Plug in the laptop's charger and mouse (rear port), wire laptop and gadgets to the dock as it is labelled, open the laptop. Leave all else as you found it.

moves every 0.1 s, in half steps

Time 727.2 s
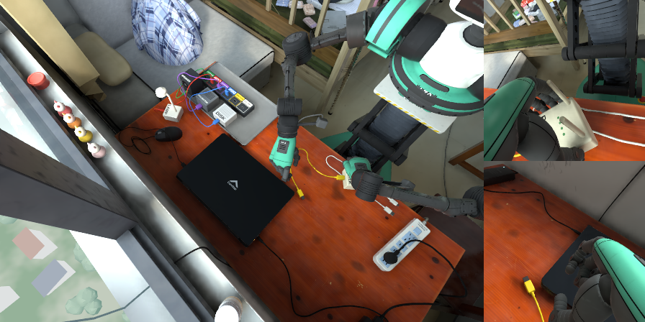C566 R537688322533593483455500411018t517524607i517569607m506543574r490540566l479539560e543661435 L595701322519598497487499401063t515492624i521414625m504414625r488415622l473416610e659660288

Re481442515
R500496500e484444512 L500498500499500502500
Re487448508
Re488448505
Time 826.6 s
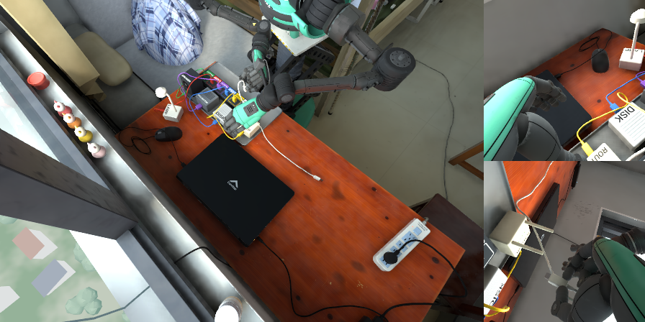C566 R495679403427543447558499419003t519534606i518557608m507545562r490543556l478542551e447648498 L491678370481593532586500551080t515501624i521406625m504405625r487405622l472405606e604638384

hold
hold
R500504500 L500502500
R496526505 L496518505
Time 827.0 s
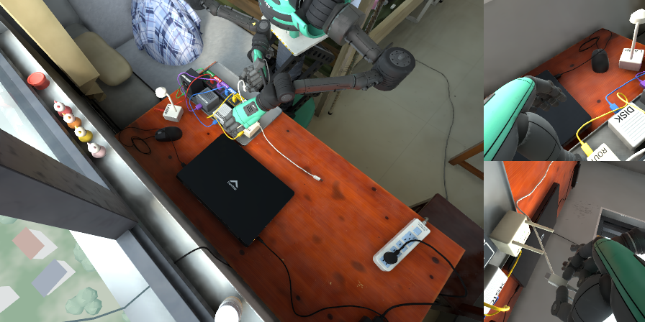C566 R495679403427543447558499419003t519534606i518557608m507545562r490543556l478542551e447648498 L491678370481593532586500551080t515501624i521406625m504405625r487405622l472405606e604638384

R491546508 L491532510
R494536506t499512494 L493526510
R499514504
L500500500
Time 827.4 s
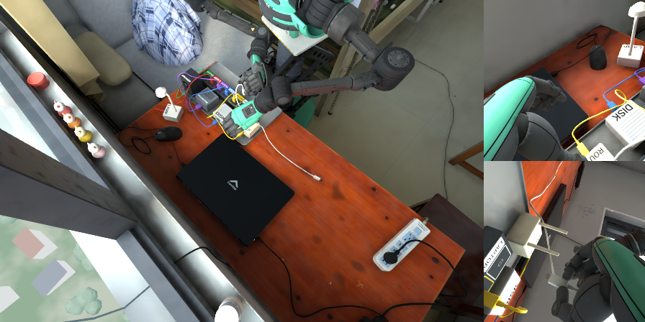C566 R493686404427543447558499419003t518534606i518557608m507545562r490543556l478542551e447651500 L489683372481593532586500551080t515501624i521406625m504405625r487405622l472405606e603637383

hold
hold
hold
hold
